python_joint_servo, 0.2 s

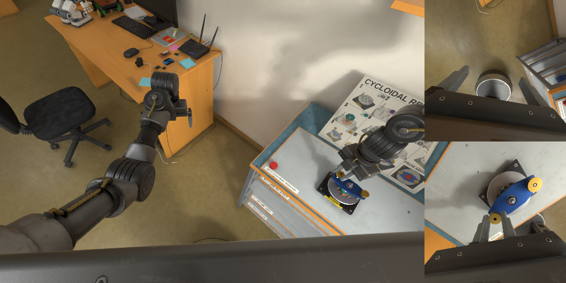R joints 87 67 -125 105 -53 -10 -160, 388 -489 116, 0 0 -100, -97 -24 0, 25. L joints 38 -9 -12 68 3 -107 12, 621 121 148, 0 0 -100, 0 -100 0, 110. Torso joints 825. Base. Camera 121 -4 769, 55 -3 -83, -5 -100 0
right.servo_j([1.518, 1.178, -2.187, 1.827, -0.921, -0.177, -2.793])
right.gripper.move(0.025)
left.servo_j([0.670, -0.152, -0.213, 1.179, 0.053, -1.864, 0.209])
left.gripper.move(0.110)
torso.move(0.825)
base.move(0.000, 0.000, 0.000)

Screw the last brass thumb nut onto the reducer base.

right.servo_j([1.506, 1.174, -2.188, 1.819, -0.909, -0.179, -2.797])
right.gripper.move(0.000)
